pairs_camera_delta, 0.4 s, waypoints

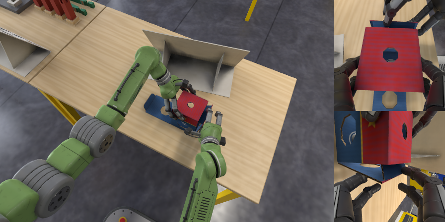R 168 33 823, 17 -49 86, 23 -83 -51, 56, tips 16 -41 147, 18 31 147, -18 25 146, -18 -26 146. L 73 -21 853, 53 62 58, -45 79 -42, 98, tips 18 59 147, 18 -55 147, -18 -54 147, -18 59 146. Base. Camera 851, 1 -46 -89

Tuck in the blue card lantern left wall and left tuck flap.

R: position x=-5 y=-4 z=-2 rotation rx=+1.0 ry=-2.2 rz=+4.0 grip=-9 thumb thumb_x=+2 thumb_y=+7 thumb_z=-1 index index_x=+0 index_y=-2 index_z=-1 middle middle_x=+0 middle_y=+3 middle_z=+0 ring ring_x=+0 ring_y=-3 ring_z=+0 | L: position x=+1 y=+2 z=+2 rotation rx=+0.2 ry=-0.3 rz=-0.4 grip=-15 thumb thumb_x=+0 thumb_y=-11 thumb_z=+1 index index_x=+0 index_y=+18 index_z=+0 middle middle_x=+0 middle_y=+20 middle_z=+0 ring ring_x=+0 ring_y=-27 ring_z=+1 | base forward=+0 left=+0 turn_left=+0.0
